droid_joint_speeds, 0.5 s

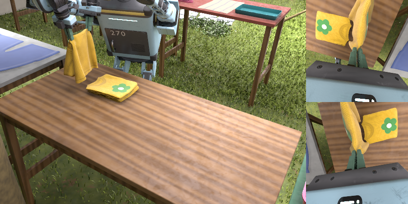R joints 141 38 -91 91 -57 106 -106, 474 -186 306, -24 8 -97, 26 97 1, 3. L joints 155 -9 -85 97 -71 85 92, 330 -147 308, 27 -8 -96, -26 -96 0, 5. Torso joints 378. Base. Camera 1840 501 881, -83 -15 -54, -20 98 3

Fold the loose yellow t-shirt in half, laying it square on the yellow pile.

[-0.04, 0.04, -0.01, 0.06, -0.02, -0.03, 0.00, 1.00, -0.03, -0.03, -0.03, 0.01, -0.02, -0.03, 0.02, 1.00, 0.000, 0.000, 0.000, 0.000]
